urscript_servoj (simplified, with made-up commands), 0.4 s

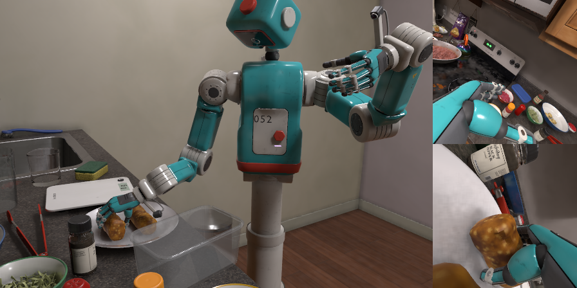R joints -10 14 17 105 -34 -67 44, 253 -378 26, -6 -42 -90, 57 -76 32, 50, tips 10 1 82, 14 61 83, 3 61 83, -8 61 80, -18 63 71. L joints 72 17 -3 78 69 -89 65, 430 80 413, -7 -97 -24, -98 2 20, 63, tips 10 8 81, 14 -69 82, 3 -70 83, -8 -70 80, -19 -69 68. Torso joints 624. Camera 1052 -32 455, -96 -11 -26, -11 99 0
right: servoj([-0.1738, 0.2431, 0.3015, 1.8334, -0.5898, -1.1779, 0.7693])
right: rq_move(55)
right: set_thumb([0.010, 0.001, 0.082])
right: set_index([0.014, 0.061, 0.083])
right: set_middle([0.003, 0.061, 0.083])
right: set_ring([-0.008, 0.061, 0.080])
right: set_little([-0.018, 0.063, 0.071])
left: servoj([1.2554, 0.2947, -0.0575, 1.3527, 1.2057, -1.5567, 1.1317])
left: rq_move(0)
left: set_thumb([0.010, 0.008, 0.081])
left: set_index([0.014, -0.069, 0.082])
left: set_middle([0.003, -0.070, 0.083])
left: set_ring([-0.008, -0.070, 0.080])
left: set_little([-0.019, -0.069, 0.068])
set_torso([0.624])

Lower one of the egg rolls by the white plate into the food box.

right: rq_move(122)
right: set_thumb([0.010, 0.010, 0.082])
right: set_index([0.014, 0.051, 0.083])
right: set_middle([0.003, 0.056, 0.083])
right: set_ring([-0.008, 0.055, 0.080])
right: set_little([-0.018, 0.053, 0.072])
